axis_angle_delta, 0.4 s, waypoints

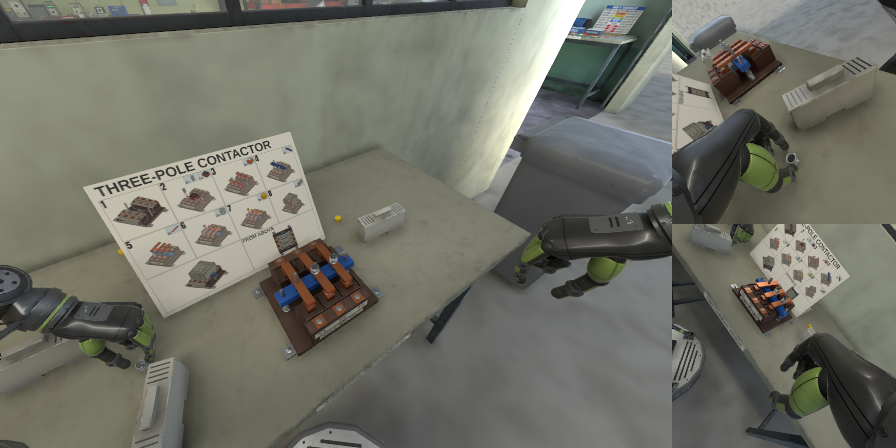R 335 -275 213, 0 0 -100, 43 90 0, 18, tips 15 24 124, 15 70 125, 6 44 74, -10 40 66, -21 39 60. L 227 391 32, -21 -9 -97, -39 92 0, 12, tips 15 -28 124, 16 -65 125, 6 -43 73, -10 -40 65, -21 -39 59. Base. Camera 102 8 534, 72 7 -69, 9 -100 0

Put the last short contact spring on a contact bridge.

right position: 0.0 0.0 0.0; rotation: 0.07 0.99 -0.07 0.1; gripper: 1.8; thumb: 0.0 0.0 0.0; index: 0.0 -0.1 0.0; middle: 0.0 0.0 0.0; ring: 0.0 0.0 0.0; little: 0.0 0.0 0.0
left position: 0.0 0.0 -1.6; rotation: 0.97 -0.18 -0.13 0.1; gripper: 1.6; thumb: 0.0 0.3 0.0; index: -0.1 -0.3 0.0; middle: 0.0 0.0 0.1; ring: 0.0 0.0 0.1; little: 0.1 0.0 0.1
base: 0.0 0.0 0.0
